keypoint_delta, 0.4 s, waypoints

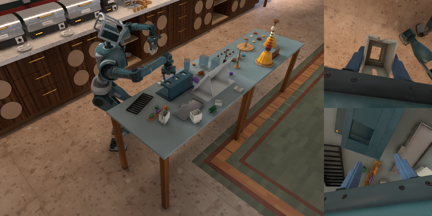R 35 1166 1675, 8 99 -8, 99 -9 -14, 70. L -117 1179 2268, 0 100 -1, -68 0 -74, 55. Base. Camera 1362, -2 66 75, 100 2 0

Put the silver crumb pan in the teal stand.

R528507471531505541484493446 L500500500503500504497499497
